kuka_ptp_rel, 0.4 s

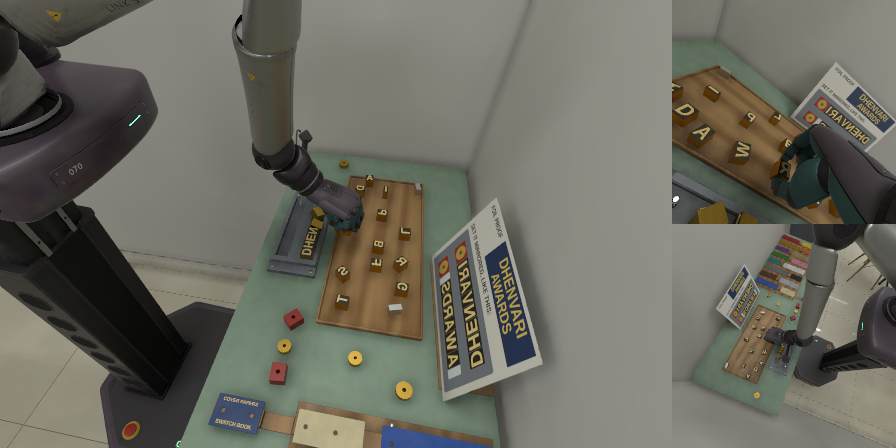R joints -13 75 22 110 33 -56 -23, 461 208 54, 11 0 -99, 99 3 11, 10, tips 15 30 124, 16 66 126, 7 45 64, -10 42 56, -22 42 51. Torso joints 868. Base. Camera 546 -294 610, -14 67 -73, 98 22 1

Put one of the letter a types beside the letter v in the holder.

PTP_REL {A1 -0.14, A2 1.71, A3 -0.58, A4 -1.45, A5 -1.20, A6 -0.10, A7 0.49}
GRIP(0.0)
